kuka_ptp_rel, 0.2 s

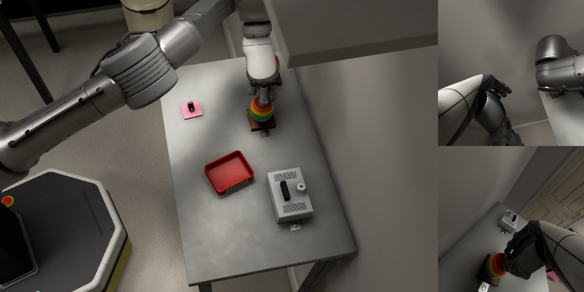R joints 113 37 -117 68 113 -104 151, 724 -266 113, 0 0 -100, -39 -92 1, 11, tips 16 36 134, 26 64 135, 6 64 134, -11 45 61. L joints 107 40 -62 93 77 -97 74, 675 6 312, 0 0 -100, -100 0 0, 104, tips 9 10 133, 25 -112 135, 7 -113 135, -11 -113 131. Torso joints 565. Base. Camera 338 -782 969, 23 45 -87, 88 -47 -1

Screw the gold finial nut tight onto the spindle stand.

R: PTP_REL {A1 0.68, A2 0.89, A3 -0.23, A4 2.68, A5 -1.32, A6 1.37, A7 -1.20}
R: GRIP(11.4)
R: SET_thumb({thumb_x -0.5, thumb_y -10.6, thumb_z 3.1})
R: SET_index({index_x 0.6, index_y 3.1, index_z 0.2})
R: SET_middle({middle_x 0.0, middle_y 3.0, middle_z 0.5})
R: SET_ring({ring_x 0.0, ring_y -0.1, ring_z 1.6})
L: PTP_REL {A1 0.01, A2 0.10, A3 0.05, A4 0.16, A5 0.03, A6 -0.04, A7 0.08}
